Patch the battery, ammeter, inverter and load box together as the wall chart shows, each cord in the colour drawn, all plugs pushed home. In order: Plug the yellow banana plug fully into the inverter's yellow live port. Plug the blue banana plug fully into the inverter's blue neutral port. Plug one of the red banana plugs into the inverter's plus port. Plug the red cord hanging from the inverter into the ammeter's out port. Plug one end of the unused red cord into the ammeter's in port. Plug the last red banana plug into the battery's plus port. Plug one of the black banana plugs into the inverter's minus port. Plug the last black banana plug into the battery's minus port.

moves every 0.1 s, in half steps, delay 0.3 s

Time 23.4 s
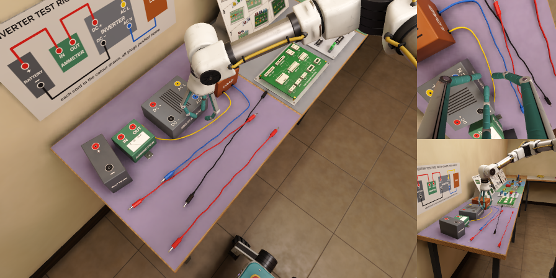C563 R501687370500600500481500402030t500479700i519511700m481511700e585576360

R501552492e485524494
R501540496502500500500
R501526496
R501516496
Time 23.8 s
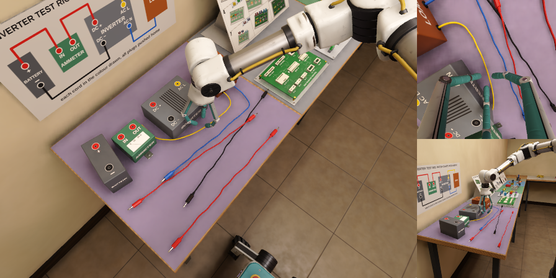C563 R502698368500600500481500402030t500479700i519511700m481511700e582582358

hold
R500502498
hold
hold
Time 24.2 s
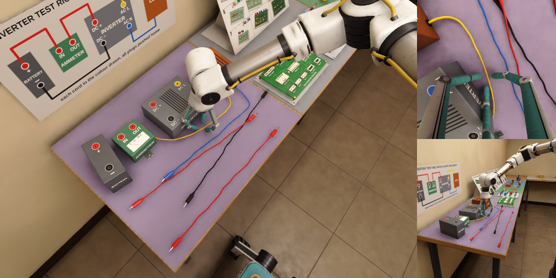C563 R502703367501600500481500402030t500479700i519511700m481511700e581584358

R500496498
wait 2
Rt500504500i497499500m503498500
Rt500506500i496497500m505497500
Rt500506500i496497500
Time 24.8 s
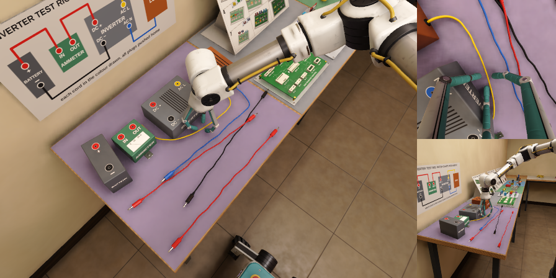C563 R502703367500600500481500402030t500479700i519511700m481511700e581584358

Rt500506500i496497500m505497500
Rt500506500i495498500m505497500
Rt500506500i495498500m505497500
Rt500506500i495498500m505497500
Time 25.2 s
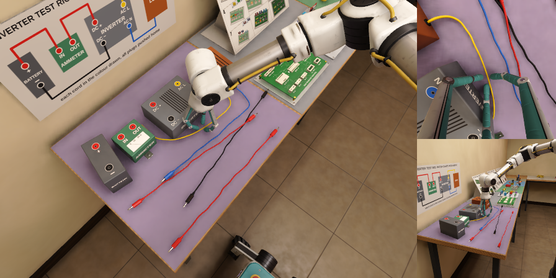C563 R502703367500600500481500402017t500486700i514508700m487508700e581584358

Rt500506500i496497500m505497500
Rt500506500i496497500m505497500
Rt500506500i496497500m505497500
Rt500506499i495497499m506496499
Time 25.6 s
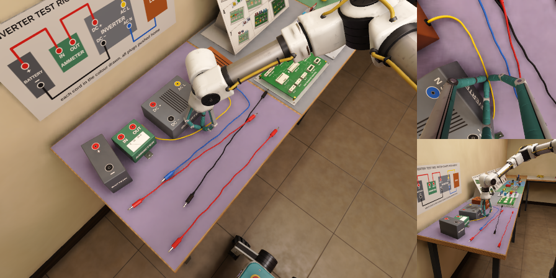C563 R502703367500600500481500402003t500494700i508505700m493504700e581584358

R501490496t500506499i494496499m507496499
R507482493i494496499
R520476487i494496499m507495498
R537474478500498500500i493495498
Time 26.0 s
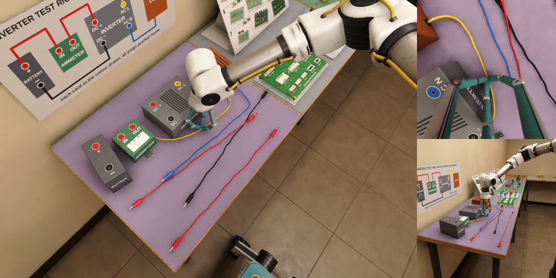C563 R502703367500600500481500402000t500496701i506504701m494504701e581584358

R556474469500496500500t500509496i491495496m510493495
R568474468500492500500t500514494i486492493m515490492
R576472470500488500500t500501498i497498498m503497498
R581474474500484500500e585476501
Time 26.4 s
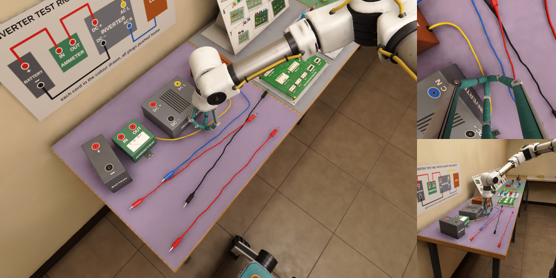C563 R507699365500600500482501402000t500496701i505504701m495504702e587581359

R584478481500482500500t500502498i496497498m504496497
R587482487500480500500t500506498i493496497m507495497
R586486495500478500500t500507498i491495497m509495497
R587492503500478498500m509495497
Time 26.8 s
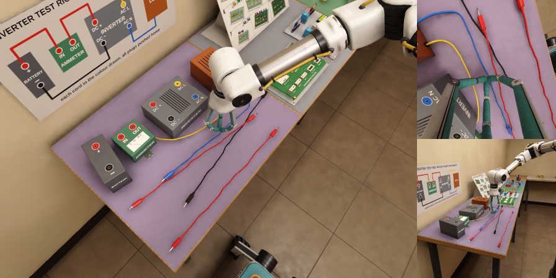C563 R520695361500600501490501400000t500495700i506503701m495503701e601578360

R585496514500478498500t500506498i492495497m508495497
R582502524500480498500t500505498i494496497m506496497
R580506532500480500500
R575512539500482500500
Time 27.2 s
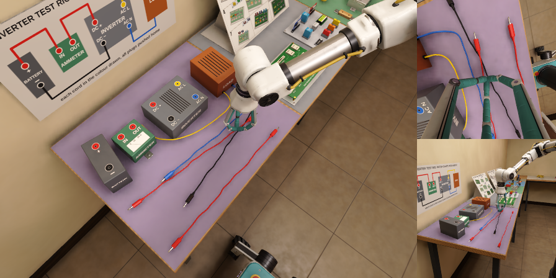C563 R535694362500600501503501400000t500495700i505503701m495503701e615576358

R570516546500486500500t500506498i492495497m508495497e546496485
R564518549500488500500i492496497e531496489
R552516547i493496497
R540514538t500505498m507496497
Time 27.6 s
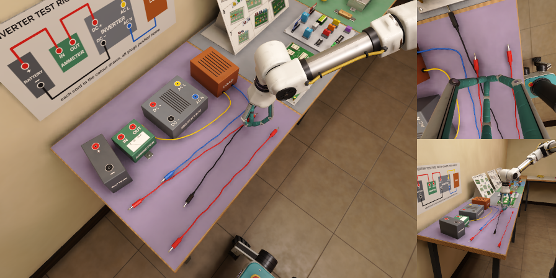C563 R546695368500600501513501401000t500495700i505503700m495503701e624576356

R524508523
hold
R504498501
hold
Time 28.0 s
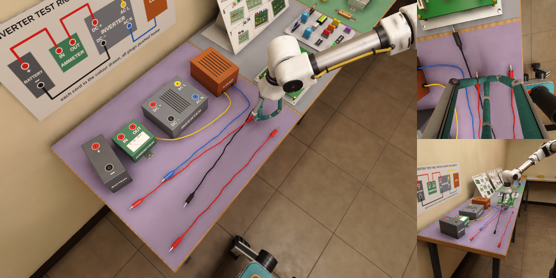C563 R555699376500600500517500401000t500495700i505503700m495503701e629575354

hold
hold
hold
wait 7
Ri493497497
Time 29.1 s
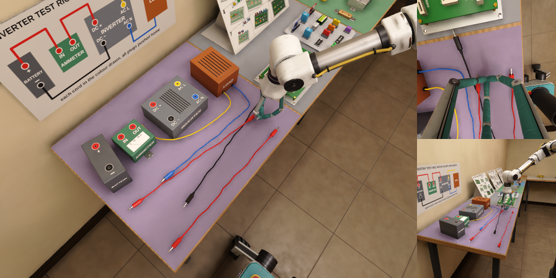C563 R555699377500600500517500401000t500496700i505504700m495504701e629575354

Rm507497497
hold
R491492495500502500500t500504498m506497497
R466476491500506500500t500497499i500500499m500500498
R435460485500514500500t500487499i509506499m490506499
R404452480500522498500t500482500i514509500m486509500
R381454473500528498500
R368462471500532500500t500494500i507503500m494503500
R362472470500532500500i502500500e384496523
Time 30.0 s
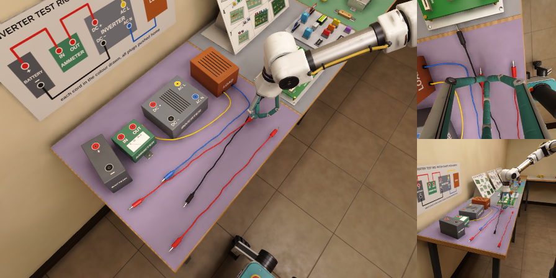C563 R547694375500600500510500401020t500483699i513509699m487509700e624575356

R362486470500532500500t500501500
R362500472500528500500
R369522477500522500500m500499500
R388540482500514500500t500501500i499499500
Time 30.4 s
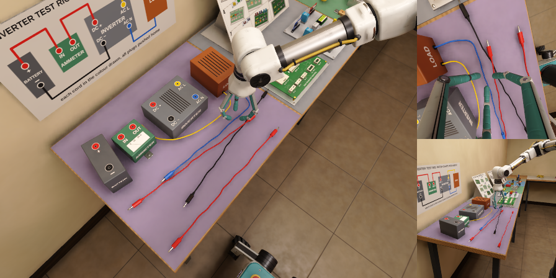C563 R527690371500600500494500400033t500477699i519512700m481512700e611575359

R420552490
R449554496
R475546498
R492536499
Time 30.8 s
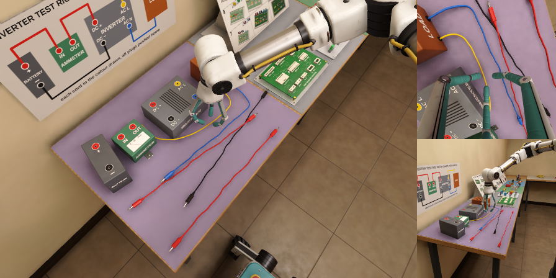C563 R505695367501600500482500402031t500479699i519511700m481511700e585579359

R500526498
R502518498
hold
hold
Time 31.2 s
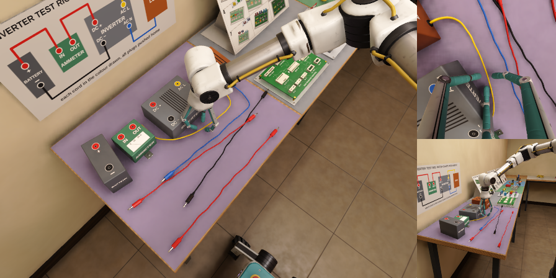C563 R502702367501600500482500402031t500479699i519511700m481511700e581583358

Ri499499500m501500500
Rt500504500i495498500m504498500
hold
Rt500504500i495498500m504498500
Rt500504500i495497500m504498500
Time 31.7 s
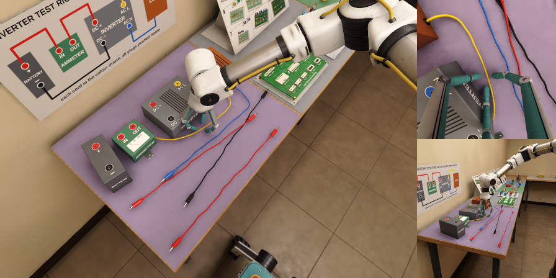C563 R502703367501600500482500402030t500479699i519510700m481511699e580584358

Rt500504500i495497500m504498500
Rt500504500m504498500
Rt500504500i494497499m504498500
Rt500504500m504498500
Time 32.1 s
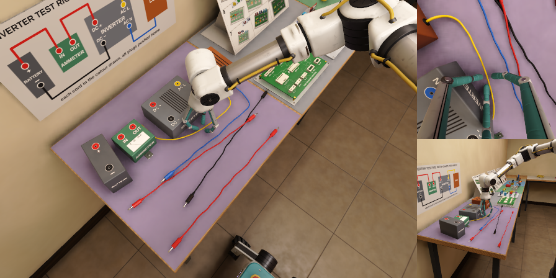C563 R502703367501600500481500402021t500485699i517510700m486508699e580584358

Rt500504500m504498500
Rt500504500i495497500m504497500
Rt500504500i496498500m504497500
Rt500504500i496498500
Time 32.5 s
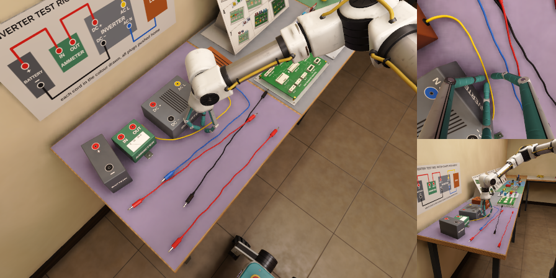C563 R502703367501600500481500402013t500490699i515509700m491506699e580584358

Rt500504500i495498500m504497500
Rt500504500i496498500m504496500
Rt500505500i495497500m504496500
Rt500505500i495497500m505496500
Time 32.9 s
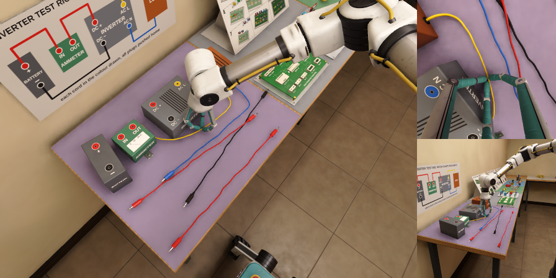C563 R501703367500600500482500402004t500495699i510505700m493505700e580584358

Ri494497499m506495499
Ri493496499m507495499
Ri492495498m508494498
hold
Ri491495498
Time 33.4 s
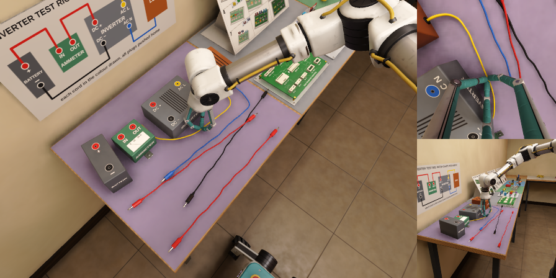C563 R501703367500600500482500402000t500497701i508504702m494504702e581584358

R504502499
R504498499t500507498i492496497m507495497
R504492499t500511496i487492494m513492494
R506486497t500515493i482489491m518489491
R509478491t500516493i481489491m518488491e509486503
R512472486e515482504
R516472483e521480505
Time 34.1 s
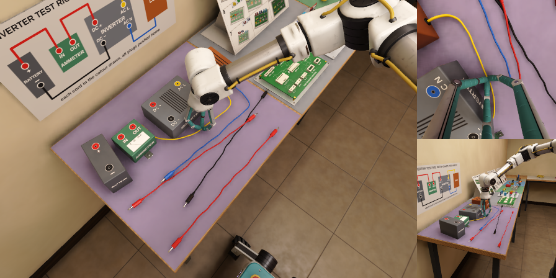C563 R502702367501600500482500402000t500497701i507504701m496504701e581584358

R517476481
R514482484
hold
hold
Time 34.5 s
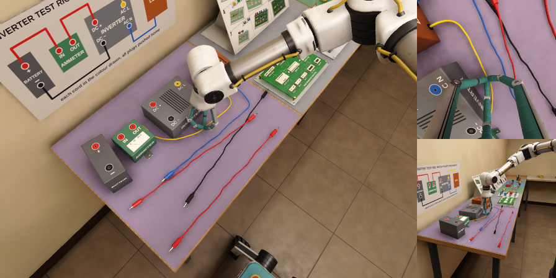C563 R504698365500600500482500402000t500498701i507504701m496504701e584580359

R501496496
hold
hold
hold
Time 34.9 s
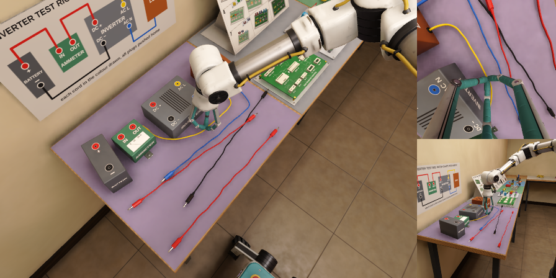C563 R505697364501600500481500402000t500498701i507504701m496504701e585580359

R519494489
R539492480
R563490474500498500500
R579490472500494500500
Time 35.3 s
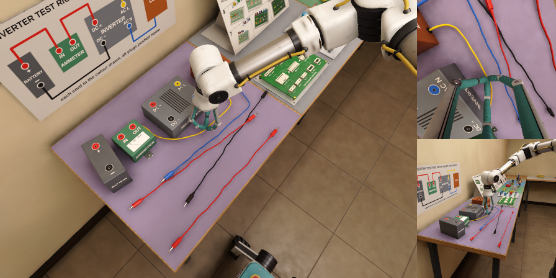C563 R505697364501600500482500402000t500498701i507504701m496504701e585580359

R588492477500490500500
R590492482500488500500
R592494492500488500500e586486493
R591496500500486500500
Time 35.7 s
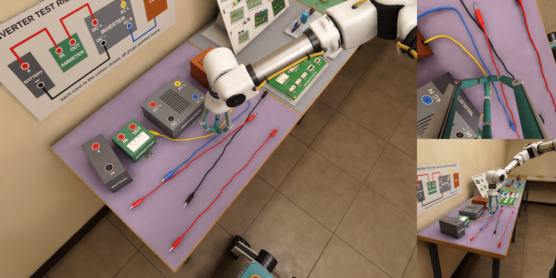C563 R517696360500600500484500401000t500498701i507504701m496504701e598579360

R589498513500486500500
R588500521500486498500
R584502532500486498500
R581504540500486498500
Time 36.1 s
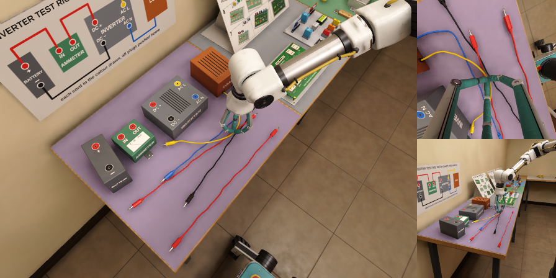C563 R533696361500600500492500400000t500498701i507504701m496504701e612577359

R576506547500488500500
R571508552500492500500
R558508550500494500500
R545506544e519496493
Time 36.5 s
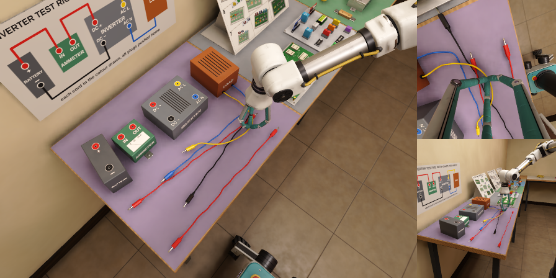C563 R546697368501600500500500400000t500498701i507504701m496504701e624576356

R528504528e510494497
R514500514502500500500
hold
hold
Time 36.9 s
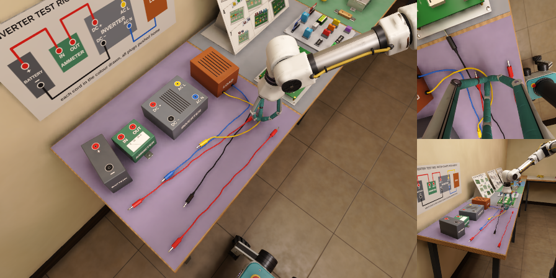C563 R554698376501600500502500400000t500498701i507504701m496504701e628575354

hold
hold
R484494500500510500500
R470492502500518500500
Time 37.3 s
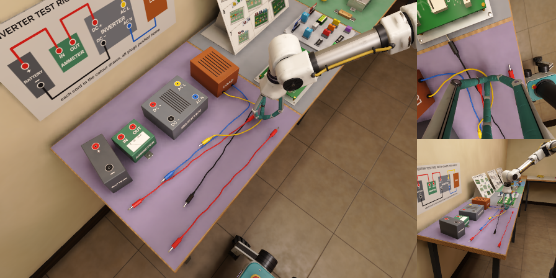C563 R555698377501600500502500400000t500498701i507504701m496504701e629575354

R456492505500528500500
R452494503500534500500
R450494503500538500500
R450496505502540500500
R454498505502536500500
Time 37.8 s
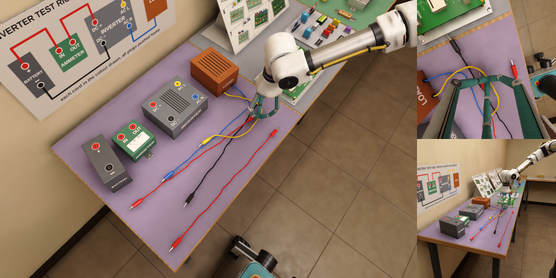C563 R550698377500600500491500400000t500498701i507504701m496504701e624575356

R458500504500528500500
R472498502500518500500
R484496500
hold
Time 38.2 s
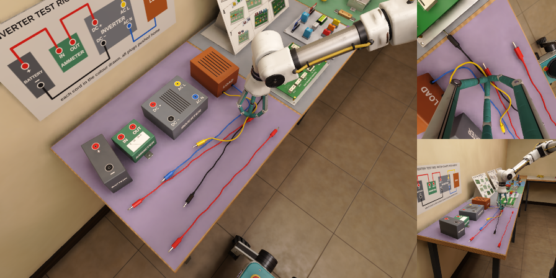C563 R542698379501600500470500405000t500498701i507504701m496504701e617577358

hold
hold
hold
hold
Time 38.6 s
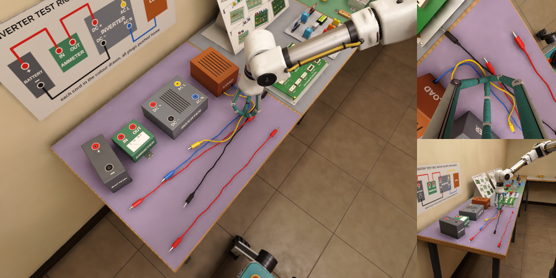C563 R539698379501600500465500406000t500498701i507504701m496504701e615577358

hold
R501504496
R501510496t500511495i485491493m513490493
R501514496t500498497i497497496m501497496
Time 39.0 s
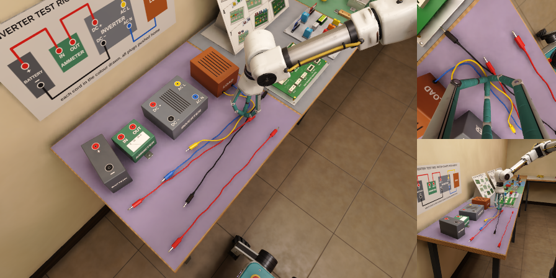C563 R539698379501600500465500406000t500498701i507504701m496504701e615577358

R500514498t500487499i507504498m490504499
R500506498t500485500i510506499m488506500
R499494496t500487501
R493474493t500495500
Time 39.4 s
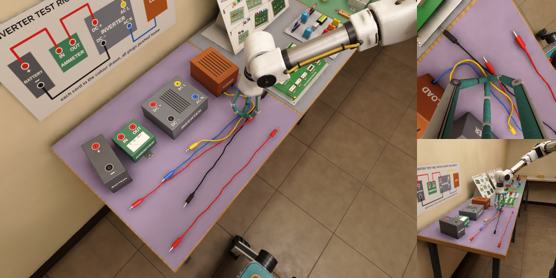C563 R539700379501600500465500406000t500495699i507503700m495504699e614578358

R480454487e498482502
R449442471500506500500e481478505
R418436454500512500500e453480511
R390442440500518500500e425484513
